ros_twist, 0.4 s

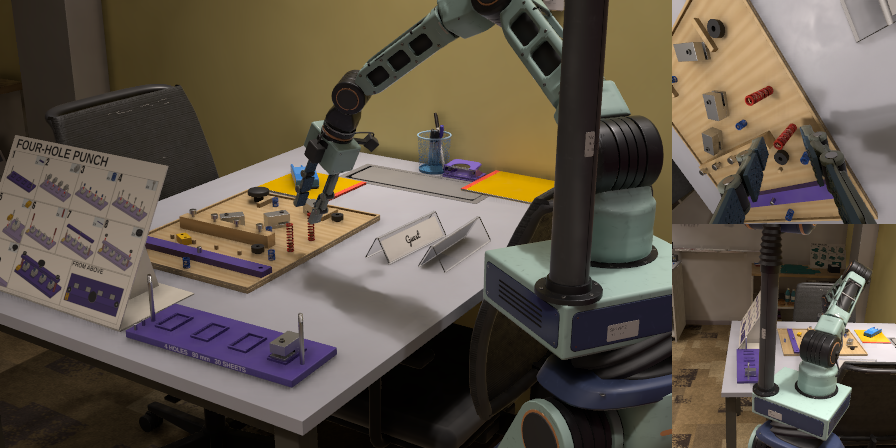R 689 238 113, 40 20 -89, -86 -26 -44, 43. Base. Camera -1118 846 762, 88 -32 -34, -35 -94 -2

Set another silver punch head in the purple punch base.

twist: {linear: {x: 0.201, y: -0.087, z: 0.001}, angular: {x: -0.80, y: -0.59, z: 1.12}}
gripper: {position: 0.043}
cmd_vel: {linear: {x: 0.000, y: 0.000}, angular: {z: 0.000}}
